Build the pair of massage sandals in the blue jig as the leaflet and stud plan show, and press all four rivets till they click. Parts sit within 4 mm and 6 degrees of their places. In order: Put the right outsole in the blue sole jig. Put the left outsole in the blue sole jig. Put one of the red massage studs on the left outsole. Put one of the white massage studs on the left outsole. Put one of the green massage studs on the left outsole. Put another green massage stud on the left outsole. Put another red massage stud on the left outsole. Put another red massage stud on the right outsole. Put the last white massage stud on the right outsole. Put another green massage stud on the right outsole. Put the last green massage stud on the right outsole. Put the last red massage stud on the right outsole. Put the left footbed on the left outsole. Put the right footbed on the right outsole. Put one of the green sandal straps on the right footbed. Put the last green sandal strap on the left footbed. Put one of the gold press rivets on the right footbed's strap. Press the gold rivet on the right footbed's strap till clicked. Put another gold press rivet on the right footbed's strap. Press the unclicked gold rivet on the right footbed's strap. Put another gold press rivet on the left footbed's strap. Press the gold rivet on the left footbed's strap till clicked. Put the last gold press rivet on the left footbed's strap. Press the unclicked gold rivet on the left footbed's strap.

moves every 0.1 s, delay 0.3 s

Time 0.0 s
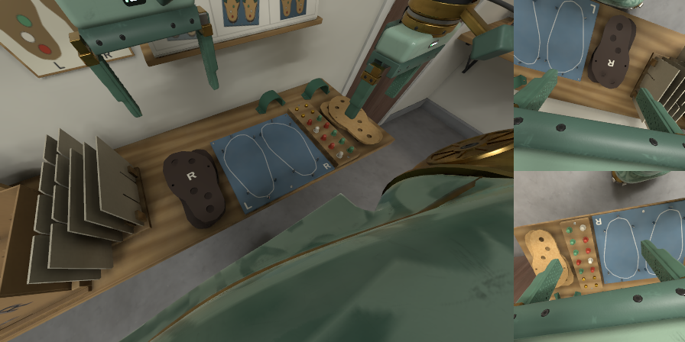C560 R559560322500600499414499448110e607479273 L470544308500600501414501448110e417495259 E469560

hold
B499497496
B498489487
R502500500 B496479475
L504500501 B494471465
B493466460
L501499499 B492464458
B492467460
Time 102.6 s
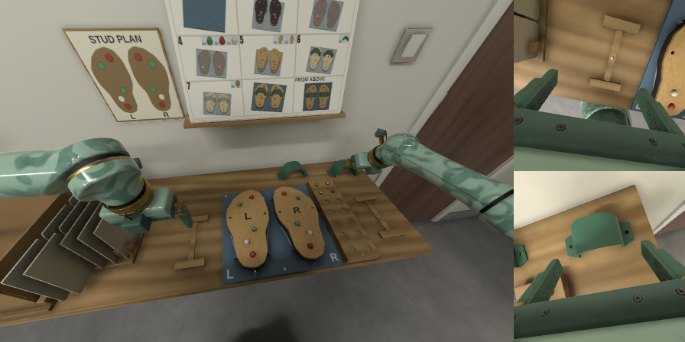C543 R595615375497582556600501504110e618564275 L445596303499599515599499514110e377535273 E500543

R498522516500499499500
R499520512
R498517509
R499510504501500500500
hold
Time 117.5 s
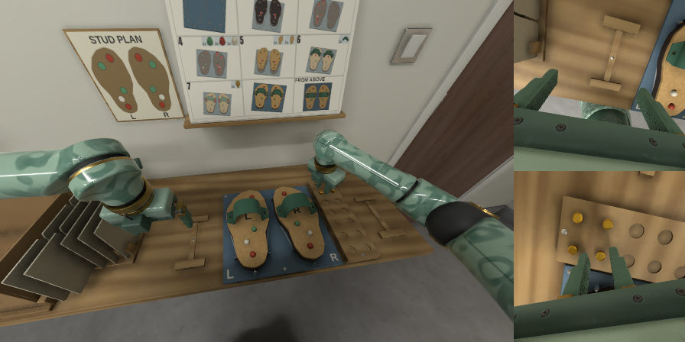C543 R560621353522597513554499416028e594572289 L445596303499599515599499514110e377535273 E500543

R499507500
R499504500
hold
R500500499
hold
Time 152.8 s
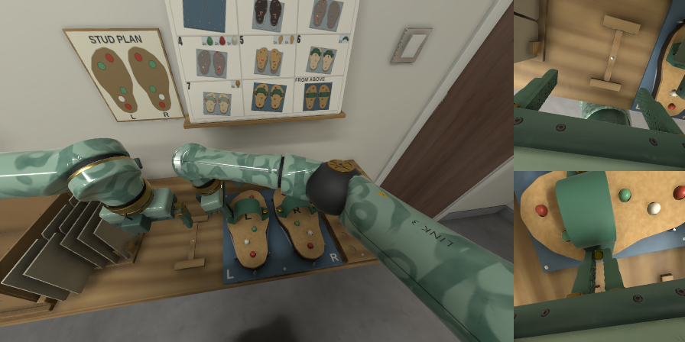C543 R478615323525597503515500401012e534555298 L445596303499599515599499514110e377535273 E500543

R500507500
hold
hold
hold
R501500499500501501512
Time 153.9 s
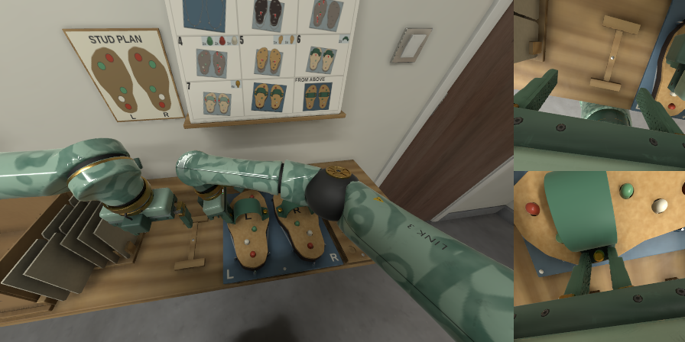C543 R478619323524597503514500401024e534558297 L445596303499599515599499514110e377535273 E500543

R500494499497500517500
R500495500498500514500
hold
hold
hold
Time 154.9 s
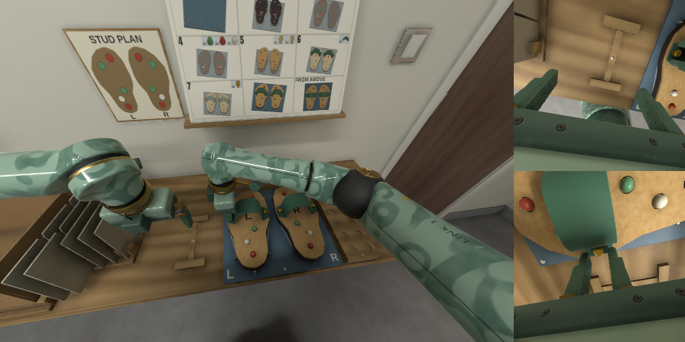C543 R478616323499600499514499401007e548561300 L445596303499599515599499514110e377535273 E500543

R499501499
R499502499
R499504499
hold
hold
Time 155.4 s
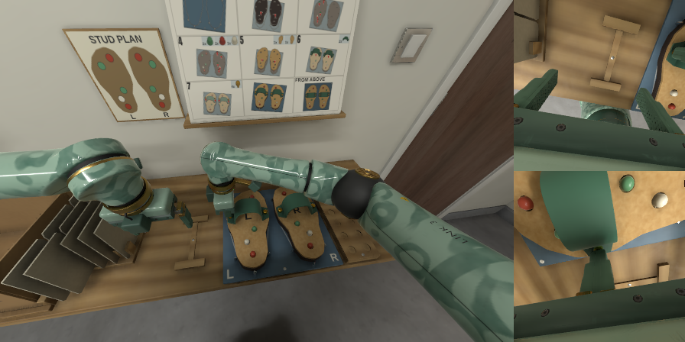C543 R477617323499600499514499401000e548562300 L445596303499599515599499514110e377535273 E500543

R500505500
R500508500
R500510500
R500510500
R500511500499500500500
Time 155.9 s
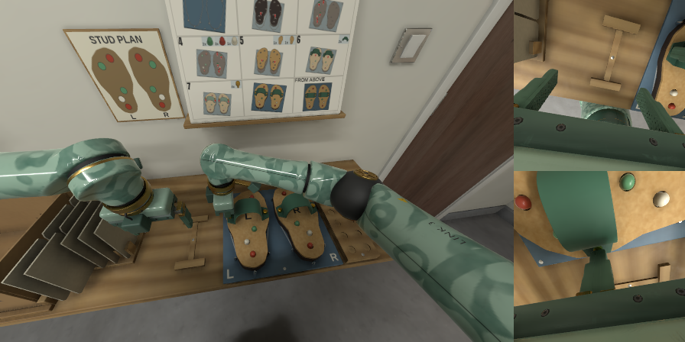C543 R477618323499600499514500401000e547562300 L445596304499599515599499514110e377535274 E500543

R501510500
R501506500
R501503500
R500502500
hold
hold
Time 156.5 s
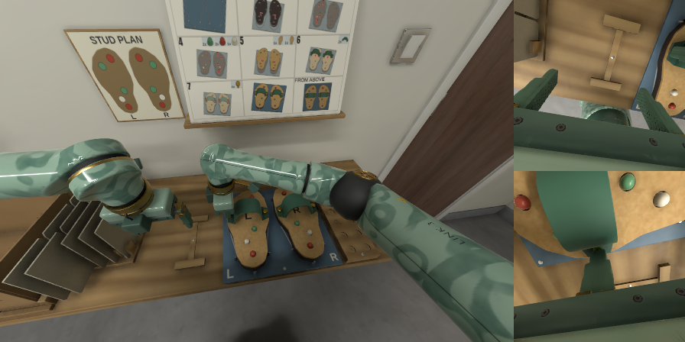C543 R477618323499600499514499401000e547562300 L445596303499599515599499514110e377535274 E500543

hold
R501483499500500500540
R501465495500500500540
R503460481500500500540
R508464467500500500540
R519470463500498498540
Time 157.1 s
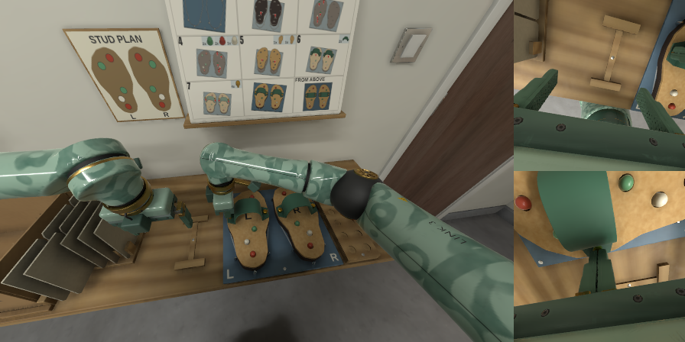C543 R477612323499600499514499401030e548557301 L445596303499599515599499514110e377535273 E500543

R531476466501495496529
R542484474501493495500
R550489480501492493500e538486500
R553491483501491492500
R554492484501491492500
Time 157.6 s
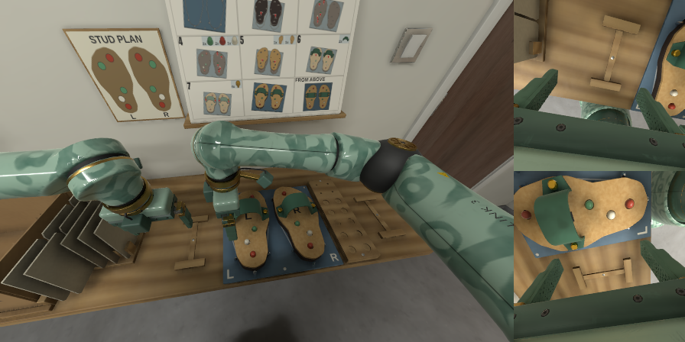C543 R488596307502600501519501402110e562545304 L445596303499599515599499514110e377535273 E500543

R554492485501491493500
R553493485501491493500e540489490
R550493486501491492500e537491489
R546493487501492493500e535487486
R537494489501494494500e528489487
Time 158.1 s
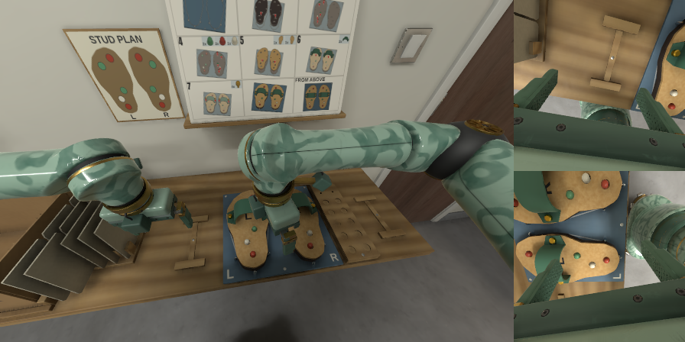C543 R517592299513599507535502406110e585538300 L445596303499599515599499514110e377535273 E500543

R528496491501495495500
R515498495
R505499499
hold
hold
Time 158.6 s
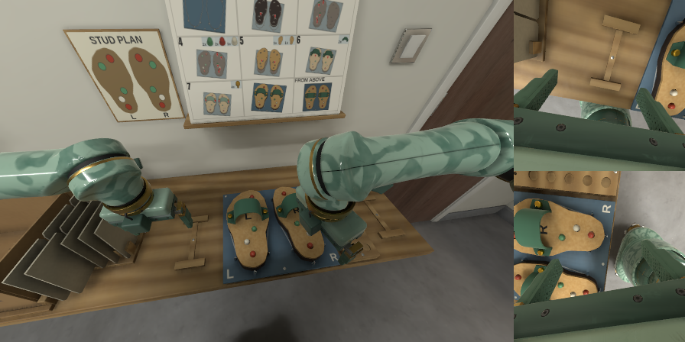C543 R537589293521597511547500412110e598534295 L445596303499599515599499514110e377535273 E500543

hold
hold
hold
hold
hold
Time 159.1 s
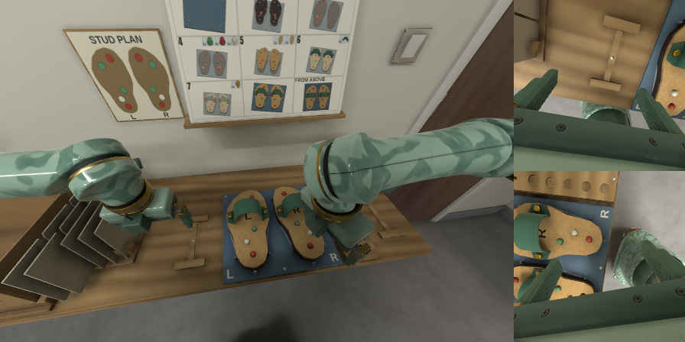C543 R537589293522597511547500412110e598534294 L445596303499599515599499514110e377535273 E500543

hold
hold
hold
hold
hold
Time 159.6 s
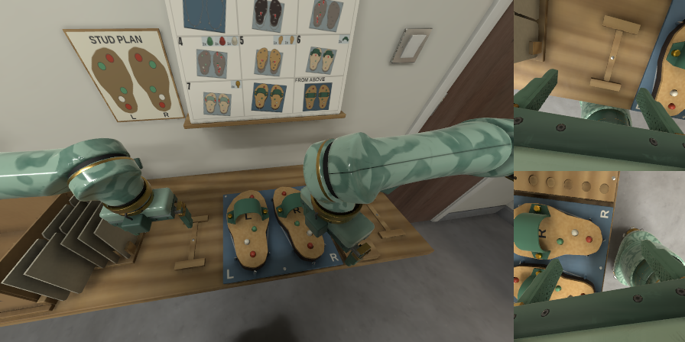C543 R537589293522597511547499412110e598534294 L445596303499599515599499514110e377535273 E500543

done
